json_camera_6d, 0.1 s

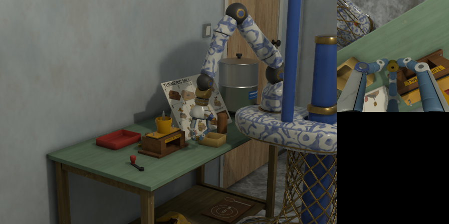R 124 111 2201, -14 97 22, -99 -15 3, 21, tips 0 -20 146, 16 9 146, -15 9 146. Base. Camera 750, 0 -97 -26
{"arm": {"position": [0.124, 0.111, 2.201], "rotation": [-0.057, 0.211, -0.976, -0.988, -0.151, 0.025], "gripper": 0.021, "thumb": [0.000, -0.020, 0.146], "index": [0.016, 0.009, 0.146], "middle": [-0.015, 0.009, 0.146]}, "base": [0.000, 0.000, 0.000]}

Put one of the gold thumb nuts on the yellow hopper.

{"arm": {"position": [0.096, 0.076, 2.175], "rotation": [-0.060, 0.172, -0.983, -0.972, -0.235, 0.018], "gripper": 0.006, "thumb": [0.000, -0.008, 0.140], "index": [0.001, 0.001, 0.138], "middle": [0.000, 0.000, 0.137]}, "base": [0.000, 0.000, 0.000]}
